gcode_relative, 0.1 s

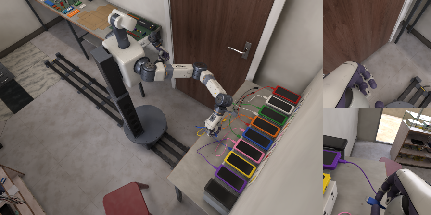R 156 -739 968, -6 -38 -92, -99 11 2, 2, tips 18 33 107, 18 56 109, 7 45 65, -10 42 57, -21 41 52. L 365 63 842, -51 -44 -74, -86 21 46, 14, tips 17 -26 106, 17 -67 108, 7 -43 74, -10 -40 66, -21 -39 60. Base. Camera -317 -1032 2104, 26 48 -84, 79 -60 -10

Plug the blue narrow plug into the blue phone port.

T1 G91 G1 X23.1 Y-0.5 Z0.4 A0.0 B0.1 C2.9 S0.0
T2 G91 G1 X0.0 Y0.0 Z0.0 A0.0 B0.0 C0.0 S14.5
